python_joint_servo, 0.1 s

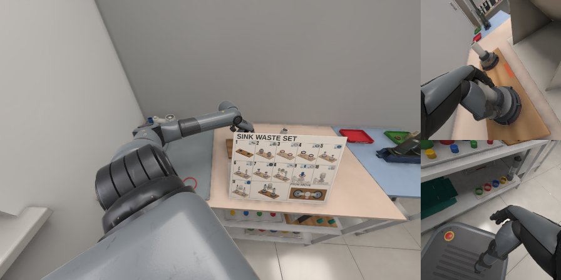R joints -14 13 -33 52 -148 16 -162, 190 -65 478, -37 37 -85, 90 -9 -43, 96, tips 17 -13 122, 29 106 123, 6 107 125, -18 107 121. L joints 8 62 -12 100 69 -54 -12, 570 400 907, 1 0 -100, -90 44 -1, 47, tips 17 -14 124, 26 -78 125, 6 -78 125, -13 -40 66. Torso joints 708. Base. Head 54 46. Camera 98 65 1465, 41 56 -72, 81 -59 0
right.servo_j([-0.248, 0.224, -0.572, 0.907, -2.586, 0.274, -2.833])
right.gripper.move(0.096)
right.move_thumb(0.017, -0.013, 0.122)
right.move_index(0.029, 0.106, 0.123)
right.move_middle(0.006, 0.107, 0.125)
right.move_ring(-0.018, 0.107, 0.121)
left.servo_j([0.137, 1.083, -0.217, 1.738, 1.203, -0.944, -0.201])
left.gripper.move(0.047)
left.move_thumb(0.017, -0.014, 0.124)
left.move_index(0.026, -0.078, 0.125)
left.move_middle(0.006, -0.078, 0.125)
left.move_ring(-0.013, -0.040, 0.066)
torso.move(0.708)
base.move(0.000, 0.000, 0.000)
head.move(0.943, 0.800)

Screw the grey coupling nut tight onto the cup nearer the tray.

right.servo_j([-0.247, 0.223, -0.572, 0.905, -2.585, 0.275, -2.833])
right.move_index(0.029, 0.106, 0.124)
left.servo_j([0.203, 1.089, -0.230, 1.653, 1.383, -1.010, -0.483])
left.gripper.move(0.042)
left.move_thumb(0.017, -0.017, 0.124)
left.move_index(0.026, -0.077, 0.125)
left.move_middle(0.006, -0.077, 0.125)
left.move_ring(-0.013, -0.040, 0.067)
head.move(0.940, 0.799)
